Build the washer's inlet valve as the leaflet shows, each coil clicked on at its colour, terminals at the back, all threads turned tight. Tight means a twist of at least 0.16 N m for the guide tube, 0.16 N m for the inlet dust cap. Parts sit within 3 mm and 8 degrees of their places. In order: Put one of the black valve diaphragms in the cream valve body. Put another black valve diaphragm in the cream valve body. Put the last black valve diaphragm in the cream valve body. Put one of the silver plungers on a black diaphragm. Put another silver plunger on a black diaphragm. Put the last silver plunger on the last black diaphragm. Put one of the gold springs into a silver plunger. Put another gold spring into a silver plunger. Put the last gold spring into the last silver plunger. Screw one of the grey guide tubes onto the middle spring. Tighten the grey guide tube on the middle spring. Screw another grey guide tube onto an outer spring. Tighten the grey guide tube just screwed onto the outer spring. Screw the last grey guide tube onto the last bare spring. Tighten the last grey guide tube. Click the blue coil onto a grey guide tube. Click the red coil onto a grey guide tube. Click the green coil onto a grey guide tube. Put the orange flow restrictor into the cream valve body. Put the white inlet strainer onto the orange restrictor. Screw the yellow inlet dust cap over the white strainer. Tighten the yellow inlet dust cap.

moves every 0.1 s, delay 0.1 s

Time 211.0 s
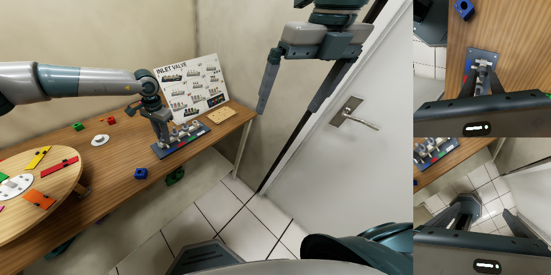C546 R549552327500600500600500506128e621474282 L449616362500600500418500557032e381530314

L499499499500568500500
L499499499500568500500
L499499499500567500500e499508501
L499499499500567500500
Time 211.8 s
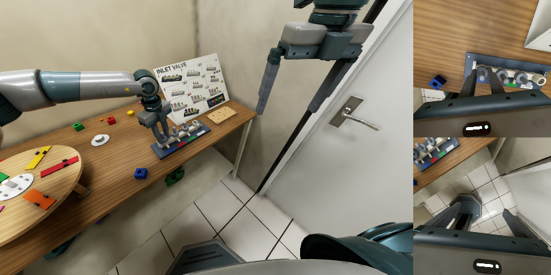C546 R549552327500600500600500506128e621474282 L449616362500600500569500572032e379536314

L499499499500568500500
L499499499500568500500e500505501
L499499499500567500500
L499499499500567501500
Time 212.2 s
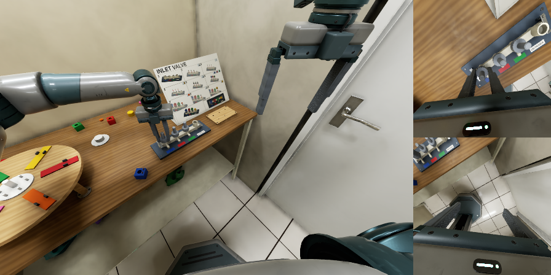C546 R549552327500600500600500506128e621474282 L449617362500600500600500509032e379538314

L499499499501568501500
L499499499501564500510
L499499499500545500500e501503501
L500500499500520500500
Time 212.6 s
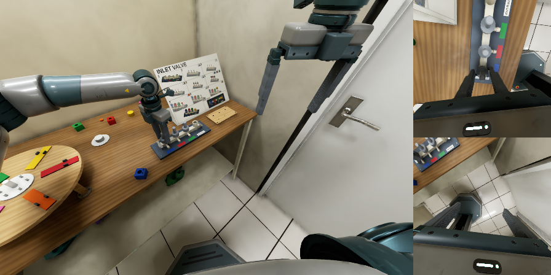C546 R549552327500600500600500506128e621474282 L449617362500600500577500436042e379540314

L500499499500487501500
L500499499500460501500
L500499499500443500500e501495500
L500499499500437500500
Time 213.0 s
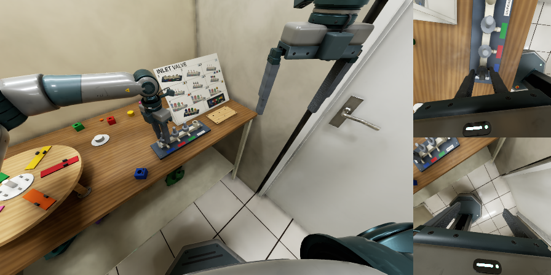C546 R549552327500600500600500506128e621474282 L449617362500600500587500450042e379540314

L500499499501436500500
L500499499500435500500
L499499499500435500500e501496500
L499499499500435500500
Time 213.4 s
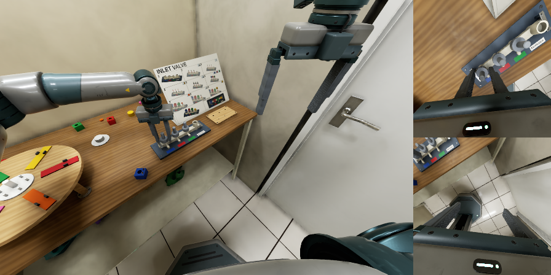C546 R549552327500600500600500506128e621474283 L449617362500600500594500535043e379538314

L500499499501436500500
L500499499501436500500e502494500
L500499499500436499500
L500499499500436499500
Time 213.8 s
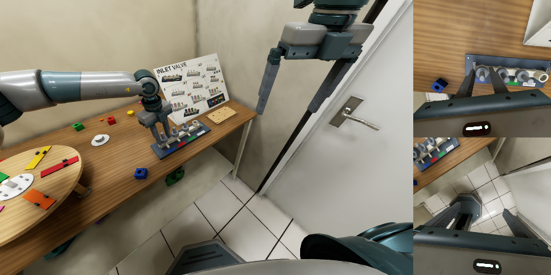C546 R549552327500600500600500506128e621474282 L449616362500600500543500590043e380535314

L500499499500436499500e502493500
L499499499500436500500
L499499499500435500500
L500499499500435500500
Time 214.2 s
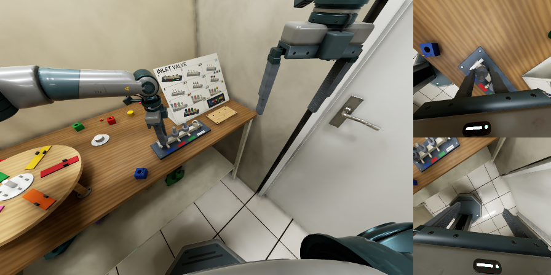C546 R549552327500600500600500506128e621474282 L448617362500600500467500595043e380533314

L500499499500435500500
L500499498500436500500e504493501
L499499498500436500500
L500499499501436500500
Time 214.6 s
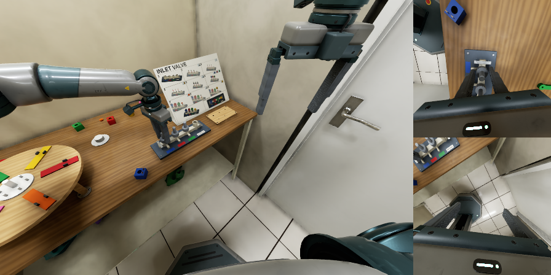C546 R549552327500600500600500506128e621474282 L449617362500600500410500545043e381530314

L499499499501436500500e504491500
L500499499500436500500
L499499499500435500500
L500499499500435500500
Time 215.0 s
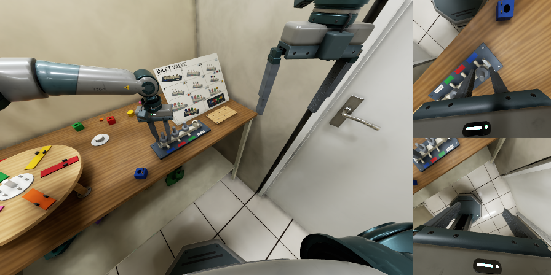C546 R549551327500600500600500506128e621474282 L449616362500600500402500479043e382527314

L500499499500435500500e506490501
L500499499500439500500
L500499499500457500500
L499499499
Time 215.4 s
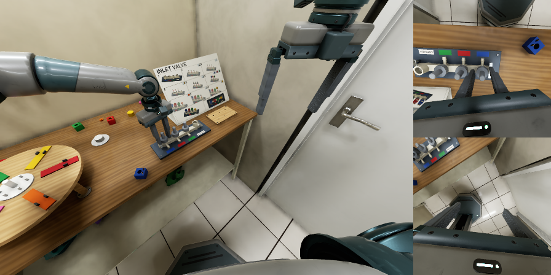C546 R549552327500600500600500506128e621474282 L449616362500600500448500415042e384523314

hold
hold
hold
L500499499500500500460
L500499499500500500460
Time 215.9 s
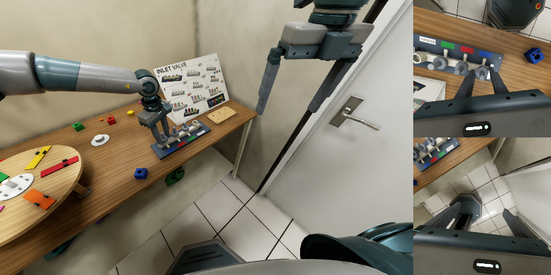C546 R549552327500600500600500506128e621474282 L449617362500600500453500412042e384523314

L500499499500500500467
hold
L500499499501504500500
L500499499501522500500
L500499499500543500500
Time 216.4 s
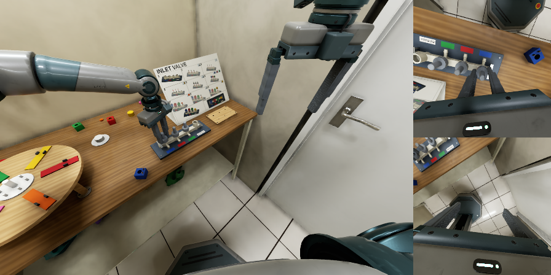C546 R549552327500600500600500506128e621474282 L449616362500600500451500413032e384524314

L500499499500558500500
L500499499500564500500e497510501
L500499498500566500500
L499499498500566500500
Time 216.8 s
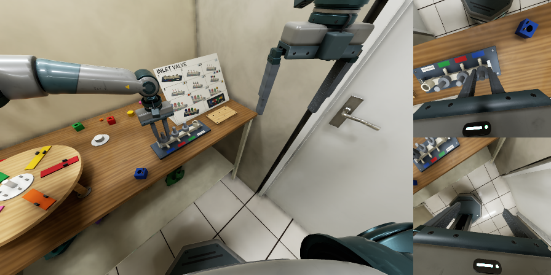C546 R549552327500600500600500506128e621474282 L449616362500600500407500463032e383527314

L499499498500566500500
L499499498500566500500e498509501
L499499498500566500500
L499499498500566500500
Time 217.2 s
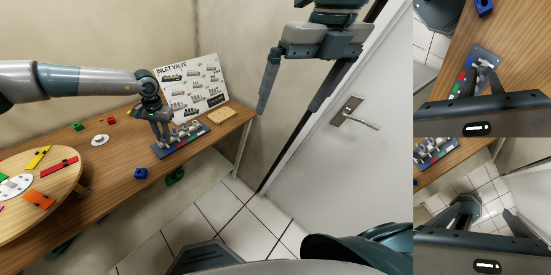C546 R549551327500600500600500506128e621474282 L449616362500600500408500540032e381530314

L499499498500566500500
L499499499500566500500e500508502
L499499499500566500500
L499499499500566500500
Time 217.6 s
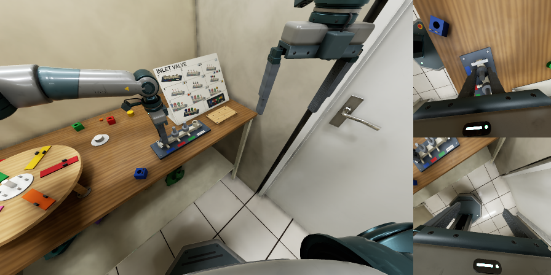C546 R549551327500600500600500506128e621474282 L449617362500600500465500594032e380533314

L499499499500566500500
L498499499500566501500e501507502
L498499499500566501500
L498499499500566500500
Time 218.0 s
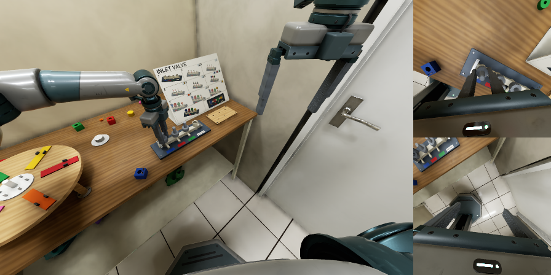C546 R549552327500600500600500506128e621474282 L449617362500600500533500595032e380535314

L499499499500566500500e500505501
L499499499500566501500
L499499499500566501500
L499499500500566500500
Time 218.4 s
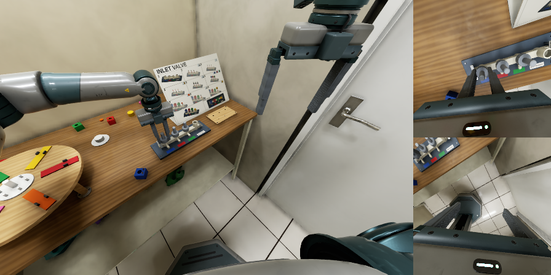C546 R549552327500600500600500506128e621474283 L449617362500600500594500534032e379538314

L499499500500566500500
L499499500501563501500e501503501
L499499499501545501500
hold
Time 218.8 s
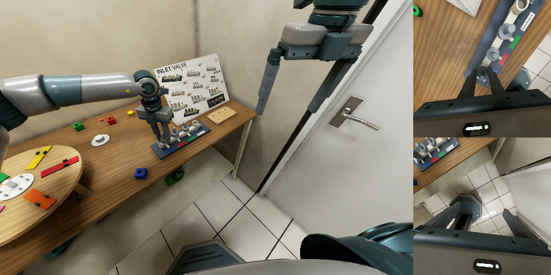C546 R549552327500600500600500506128e621474282 L449617363500600500592500461033e379539314

L499499498500509500500
L499499499
hold
hold
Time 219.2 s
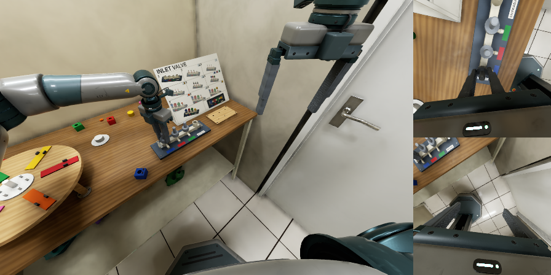C546 R549552327500600500600500506128e621474283 L449617362500600500587500450033e379539314

L499499499500502500510
hold
hold
hold
L500499499500500500500
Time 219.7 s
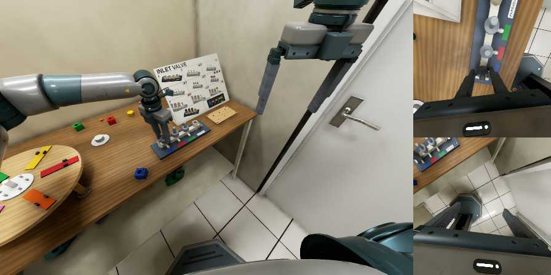C546 R549552327500600500600500506128e621474282 L449617362500600500586500448043e379539314

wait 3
L500493499
L500486499
L500473499
L499464498
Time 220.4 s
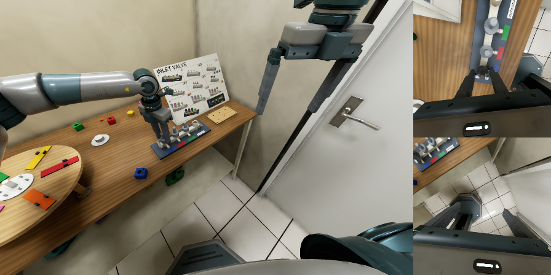C546 R549552327500600500600500506128e621474282 L449615362500600500586500449043e379538314

L498462495500499500500
L496468489500497500515
L490479474500490500500
L483490458500483500500e475488478
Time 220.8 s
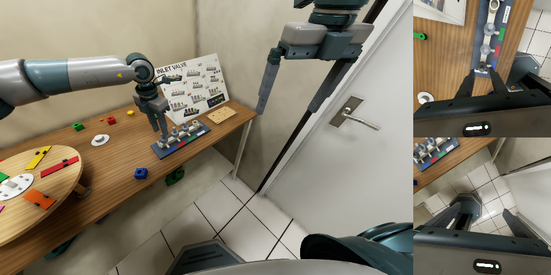C546 R549552327500600500600500506128e621474282 L448602360500600500587500451057e377531311

L477499443500476500500
L473507434499472500500
L472513431499470499500
L473518434499471499500
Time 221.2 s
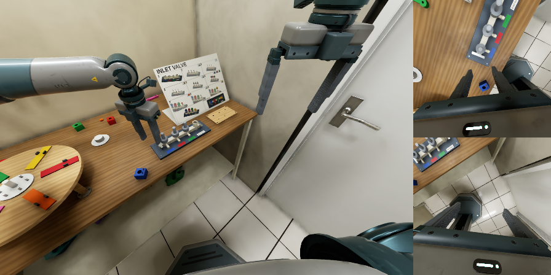C546 R549552327500600500600500506128e621474283 L441602345500600501596501473058e367529303

L479521446499477500500
L485523460499484500500e481511480
L492522477499491500500e490509490
L497518489
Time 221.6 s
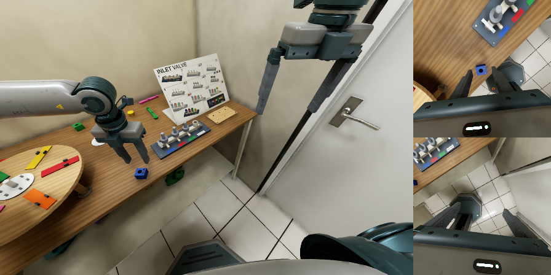C546 R549552328500600500600500506128e621474283 L433610324500600501600500503058e355533291

L499511496
L500505499
L500501499
hold
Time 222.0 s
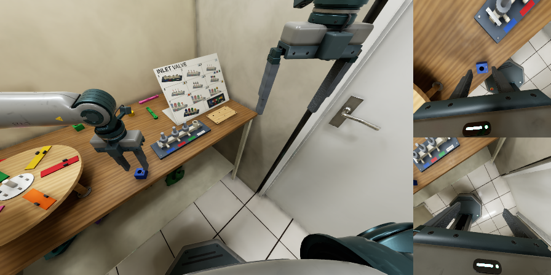C546 R549552328500600500600500506128e621474283 L433614323500600500600500505058e355535291

hold
hold
hold
L501499500
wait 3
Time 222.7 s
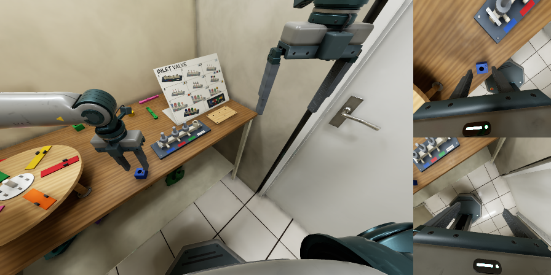C546 R549552328500600500600500506128e621474283 L433614323500600500600500505058e355535291

L500505499
L500511499
L500520499
L500526499
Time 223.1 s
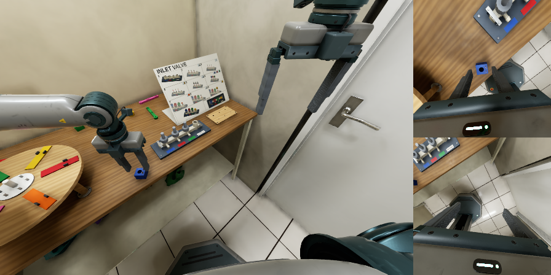C546 R549552328500600500600500506128e621474283 L433617323500600500600500505058e355537292

L500524499
L500517499
L500509499
hold
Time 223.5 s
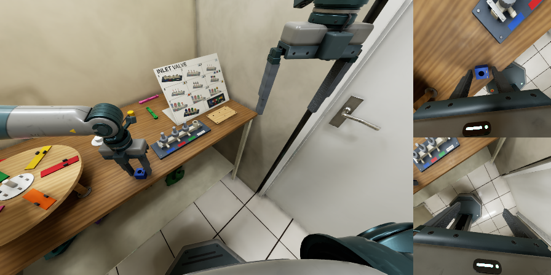C546 R549552328500600500600500506128e621474283 L433624323500600500600500505058e355541293

hold
L500499499500500500460
L500499499500500500460
L500499499500500500460
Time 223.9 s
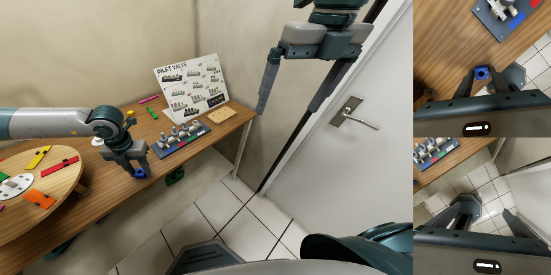C546 R549552328500600500600500506128e621474283 L433625323500600500600500505037e355542293

L500499499500500500490
L500499499500500500490
L500499499500500500490
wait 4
L500493500
L501486501500498500500
L503475506500489500500
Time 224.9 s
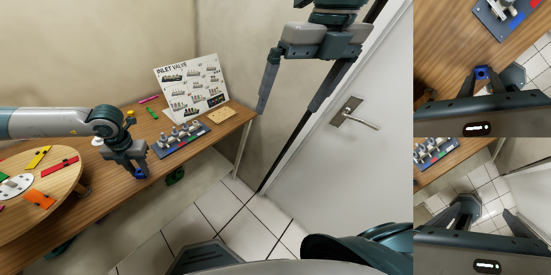C546 R549552328500600500600500506128e621474283 L433623323500600500600500506037e355541292

L506467513500477500500e509478506
L510463523500461500500e514474511
L513465530500449500500e518475515
L514468533500442500500e521478517
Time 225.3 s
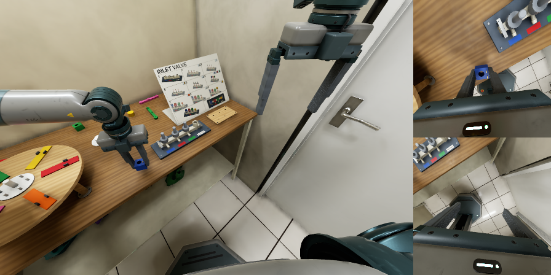C546 R549552328500600500600500506128e621474283 L436612330500600500590500544037e359533296

L515471535501440500500e522479517
L515473535501439500500e523480517
L515475535501439500500e525480517
L515476535501438500500e526481517
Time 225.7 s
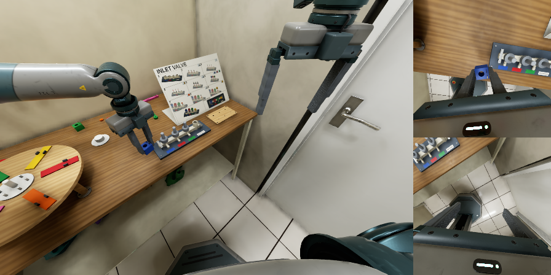C546 R549552328500600500600500506128e621474283 L441602342500600500538500593037e367525301

L515478536501438500500e528481517
L515481537501438500500e529482517
L515485536501440500500e529485517
L513494531501450500500e526492516
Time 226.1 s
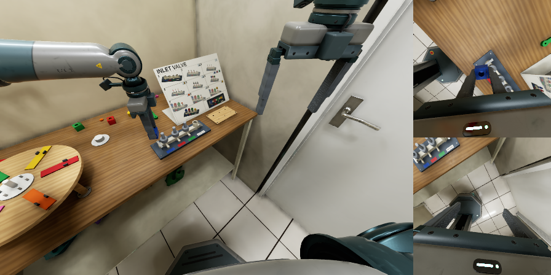C546 R549552327500600500600500506128e621474283 L446596355500600500465500594037e377519307

L510502525501463500500e521498514
L506510515501478500500
L503512506
L500510500
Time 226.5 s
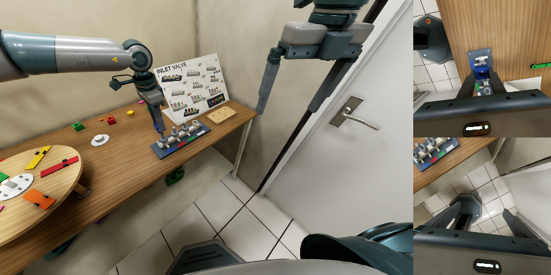C546 R549552327500600500600500506128e621474282 L449598362500600500435500576037e382519311

hold
hold
L500499499
hold
L500500499
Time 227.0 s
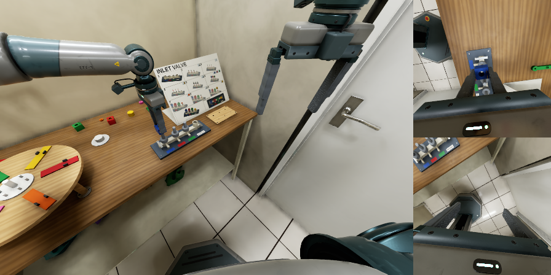C546 R549552327500600500600500506128e621474282 L449599362500600500435500576037e382519311

L499503500
L499508501
L499511501
L499512500
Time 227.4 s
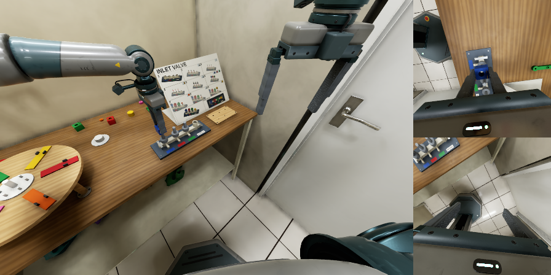C546 R549552327500600500600500506128e621474282 L449601363500600500435500576037e382521312

hold
L500503499
hold
hold
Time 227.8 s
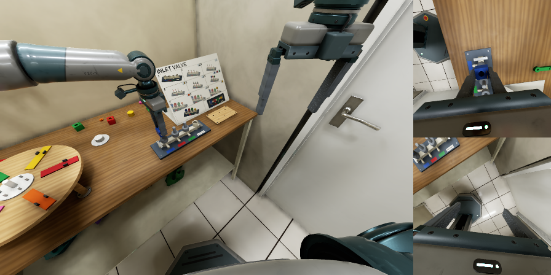C546 R549552327500600500600500506128e621474282 L449604363500600500435500576037e382522312

L500504499
L500510499
L499516499
L499520499
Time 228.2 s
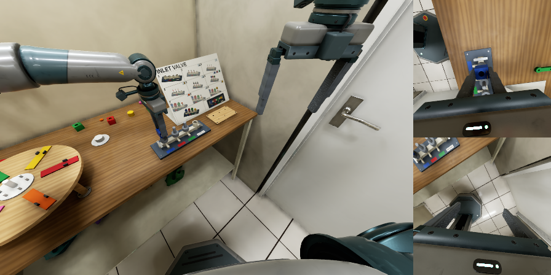C546 R549552327500600500600500506128e621474283 L449606363500600500435500576037e382523312

L500519499
L500517499
L500514499
L500517499
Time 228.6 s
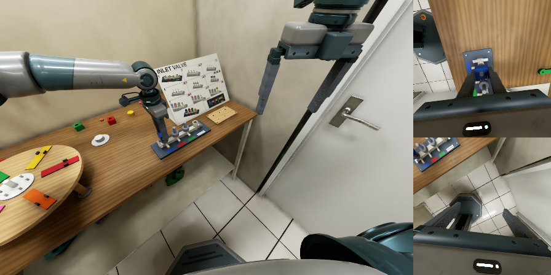C546 R549552328500600500600500506128e621474283 L449611364500600501435499576037e382526314

L500518499
hold
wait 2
L500508499
L500501499
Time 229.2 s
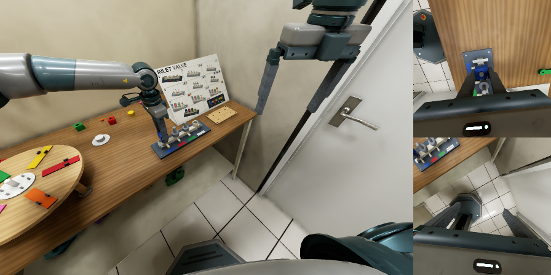C545 R549552328500600500600500506128e621474284 L448611364500600501435499576037e382527315

L500498499e500496499
L501497499
hold
hold
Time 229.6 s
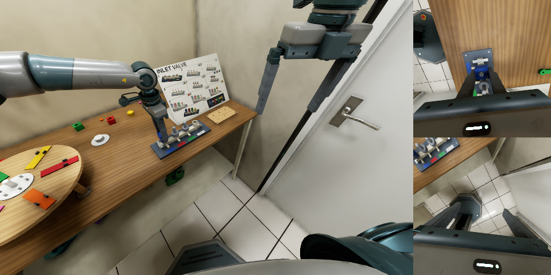C546 R549552328500600500600500506128e621474283 L449611363500600500435499576037e382525313

hold
L501498499
L501499499500499500510
hold
hold
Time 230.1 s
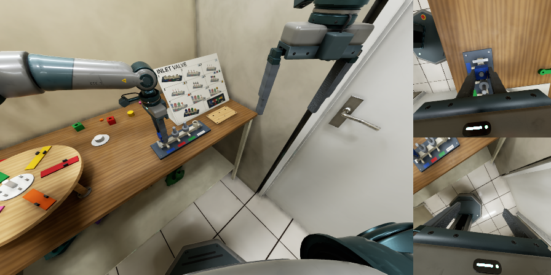C546 R549552327500600500600500506128e621474282 L449611363500600501435499576047e382526313

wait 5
L499499499
hold
hold
L499494498
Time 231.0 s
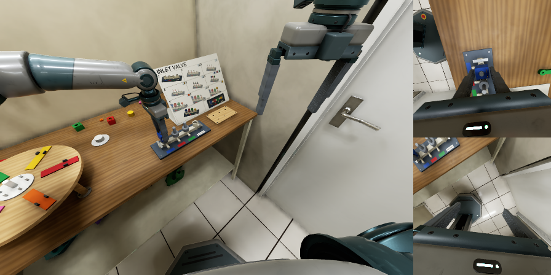C546 R549552327500600500600500506128e621474283 L449611363500600500435500576047e382525313

L499488498
L499477498
L499470498
L494470495
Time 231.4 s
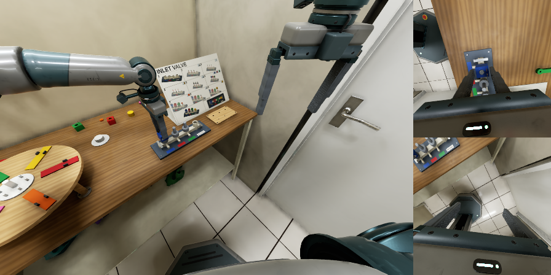C546 R549552327500600500600500506128e621474282 L448606363500600500435499576047e382524312

L489476489499499500511
L480484481
L474490476500498500500
L475494477500498500500e476496479
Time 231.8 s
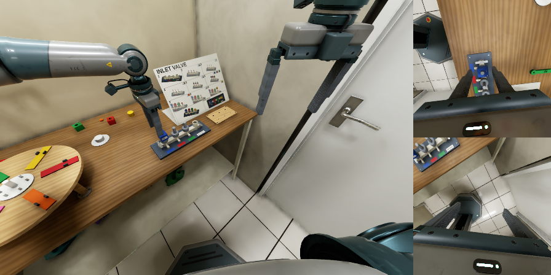C546 R549552327500600500600500506128e621474282 L444598359500600500434500575058e378520309

L481495482500498500500e483496484
L490497489
hold
hold
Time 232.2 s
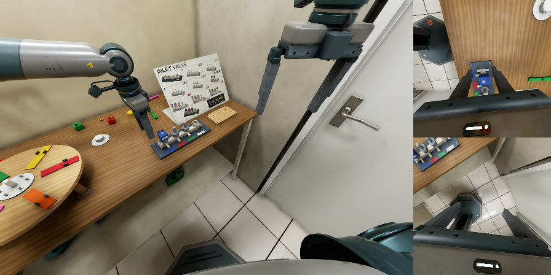C546 R549551328500600500600500506128e621474283 L438597353500600500432500574058e371518302

hold
hold
L499499499 B500500499
B503498492
B508495480
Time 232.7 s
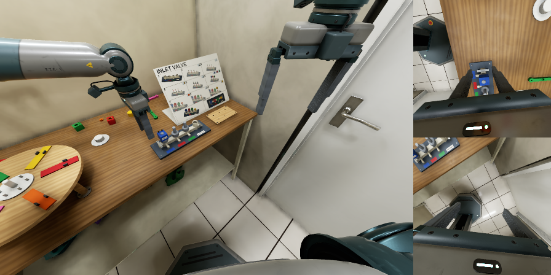C546 R549552327500600500600500506128e621474283 L438597353500600500432500574058e371518302

B514492465
B519489451
B523486441
B525484433
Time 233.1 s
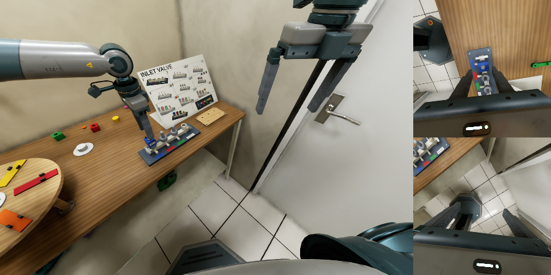C546 R549551328501600500600499506128e621474283 L438597354500600500432500574058e372518303

B526483429
B526483427
B526484429
B524485435
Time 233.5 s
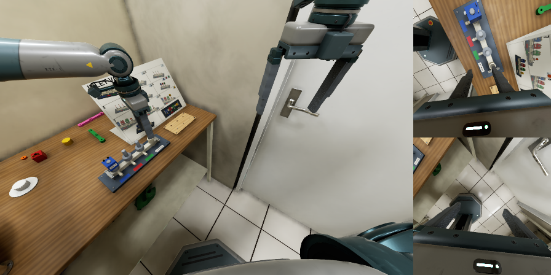C546 R549552327500600500600500506128e621474282 L438597353500600500432500574058e371518302

B521487444
B517489454
B512493467
B506496482
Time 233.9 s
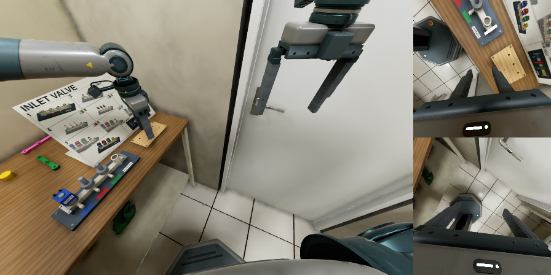C546 R549552327500600500600500506128e622474281 L438597353499600500432500574058e372518303

hold
hold
hold
hold
